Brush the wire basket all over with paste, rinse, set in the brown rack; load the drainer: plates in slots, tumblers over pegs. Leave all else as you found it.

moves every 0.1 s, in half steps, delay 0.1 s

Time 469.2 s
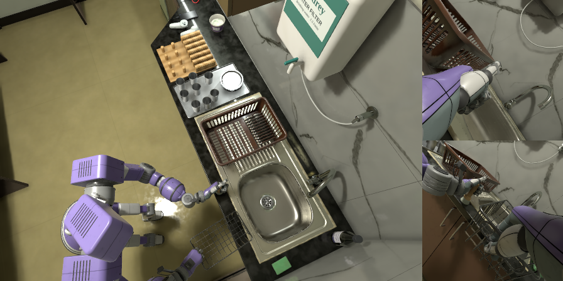C570 R473830230523596516562472573000t520549624i524556627m505542621r490544555e396837183 L513836301594500467467500406000t564404580i523449575m505449577r488453572e397841330

Lt496498499i500500498m500500498r500500499
Lt495497499i500500498m500500498r500500498
Rm500494496 Lt495497499i500500498m500500498r500500498
Lt495498499i500500497m500500497
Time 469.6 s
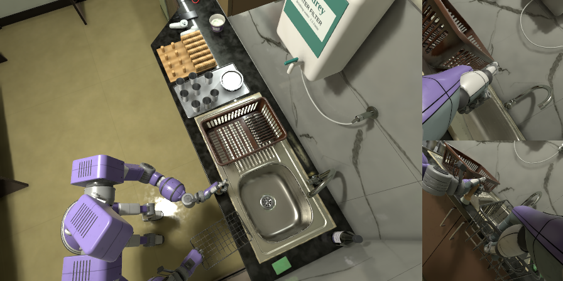C570 R473830230523596516562472573000t520549624i524556627m505542621r490544555e396837183 L513836301594500467467500406000t559402579i523450572m505449574r488453570e397841330

Lm500500497r500500497
Rm500496497 Lt499500500i500500498r500500498
Lt501501500i500500498m500500498
Lm500500498r500500498
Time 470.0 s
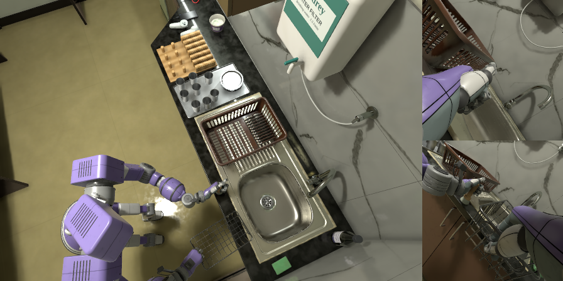C570 R473830230523596516562472573000t520549624i524556627m505542621r490544555e396837183 L513836301594500467467500406000t556401578i522450571m505450571r488453568e397841330

Lt501500500i500500498
Rm500495496 Lt499499500m500500498
Li500500498m500500498r500500498
Lt498499499
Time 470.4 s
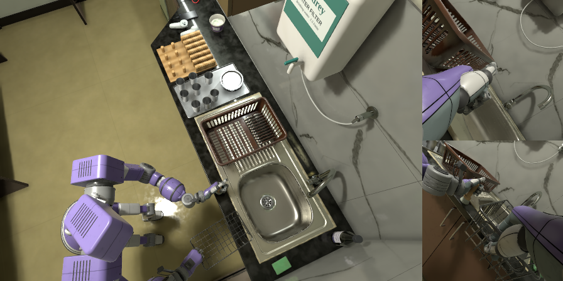C570 R473830230523596516562472573000t520549624i524556627m505542621r490544555e396837183 L513836301594500467467500406000t557401578i522451570m505450570r488454567e397841330

Rm500496497 Lt499500500i500500498m500500497
Lt502501500r500500498
Lt505502501i500500498
Rm500495496 Lm500500497r500500498
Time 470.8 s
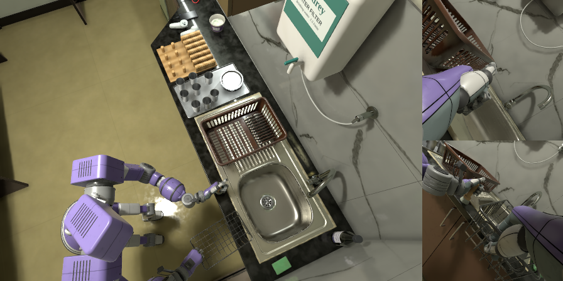C570 R473830230523596516562472573000t520549624i524556627m505542621r490544555e396837183 L513836301594500467467500406000t558402578i522451569m505451569r488454566e397841330

L498498500i500500497r500500498
L498490498
Rm500496497 L500472500500498500500m500500497r500500498
L500452500i500500497r500500498
